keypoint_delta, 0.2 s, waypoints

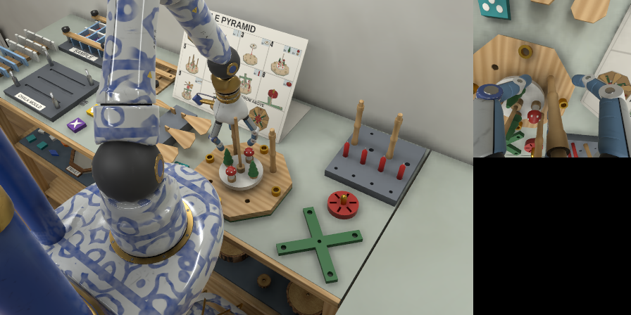R -67 792 828, 1 100 6, 79 -5 62, 73, tips 0 -45 147, 38 22 147, -39 22 147. Base. Camera 879, -6 72 69, 100 8 0

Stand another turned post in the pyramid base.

R500498500496501497503500503t500499500i502501500m499501500
